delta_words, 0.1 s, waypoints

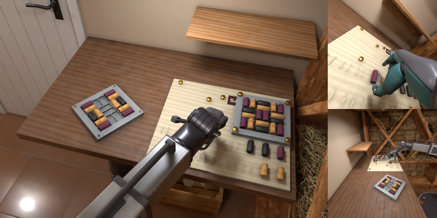R 139 792 594, 2 100 8, 44 -8 89, 39, tips 15 8 122, 15 87 123, 6 36 87, -9 32 78, -18 32 70. Base. Camera 1725, 0 75 66, 100 0 0

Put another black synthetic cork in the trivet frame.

R right 51 near 13 tipaway 1 ccw 3 tipright 1 close 1t500499500i500499500m500500499r500499498l500500501 B500500500
